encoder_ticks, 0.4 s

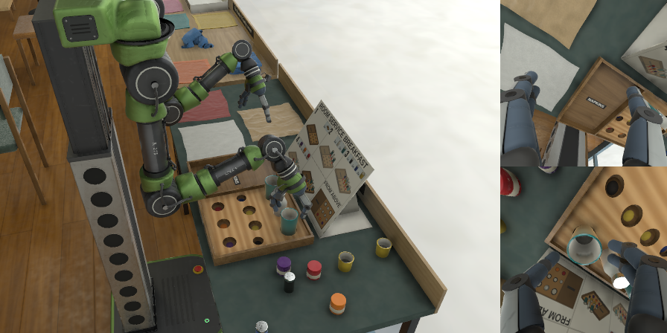R joints -8 -9 117 -30 -81 -132, 448 -220 113, 0 0 -100, -75 66 0, 71, tips 0 -45 145, 12 43 146, -12 43 147. L joints 16 -1 123 40 -106 121, 447 252 192, 0 0 -100, 50 -87 0, 126, tips 0 75 145, 12 -74 147, -12 -74 147. Torso joints 701. Base. Camera 101 -1199 1135, 17 76 -63, 97 -22 -1
1952,1946,3379,1710,1130,542,71,0,-45,145,12,43,146,-12,43,147,2226,2039,3444,2507,845,3428,126,0,75,145,12,-74,147,-12,-74,147,701,0,0,2048

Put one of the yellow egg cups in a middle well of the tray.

2066,2015,3370,1769,1088,483,72,0,-46,145,12,44,146,-12,44,146,2226,2039,3444,2507,845,3428,126,0,75,145,12,-74,147,-12,-74,147,701,0,0,2048
